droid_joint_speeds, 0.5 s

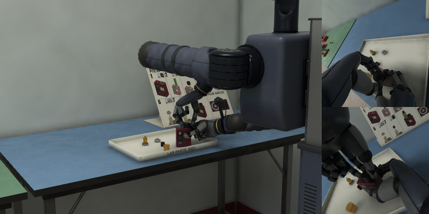R joints 31 32 -74 115 -28 -64 151, 510 -3 51, 54 73 -42, 80 -60 0, 23, tips 15 27 124, 23 65 126, 6 65 125, -10 43 56, -22 42 51. L joints 94 5 -107 97 64 -98 133, 506 -7 101, 0 0 -100, -77 -63 0, 24, tips 16 -27 124, 24 -66 125, 5 -65 125, -10 -43 56, -22 -42 51. Torso joints 630. Base. Camera -810 1141 532, 77 -60 -21, -62 -79 -2

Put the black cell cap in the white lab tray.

[0.00, 0.00, 0.00, 0.00, 0.00, 0.00, 0.00, 0.92, 0.000, 0.000, 0.000, 0.000, 0.000, 0.000, 0.000, 0.000, 0.000, 0.000, 0.000, 0.000, 0.000, 0.000, 0.000, 0.16, 0.47, -0.19, 0.46, -0.46, 1.05, -1.27, 0.65, 0.000, 0.007, 0.000, 0.000, -0.007, 0.000, 0.002, -0.008, 0.000, 0.000, 0.004, 0.010, 0.001, 0.004, 0.008, 0.000, 0.000, 0.000, 0.000]
